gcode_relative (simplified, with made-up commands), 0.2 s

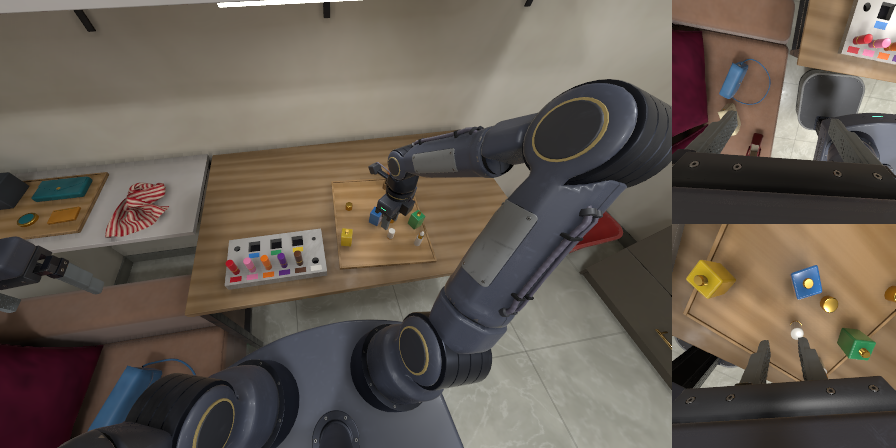R 408 -269 111, -1 1 -100, 53 -85 -1, 33. L 271 384 322, 0 0 -100, 0 -100 0, 110. Camera 41 -17 705, 55 -14 -83, -24 -97 0

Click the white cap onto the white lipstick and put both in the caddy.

T1 G91 G1 X1.7 Y-17.0 Z-6.3 A0.3 B0.0 C-1.0 S33.0
T2 G91 G1 X0.2 Y-0.4 Z0.1
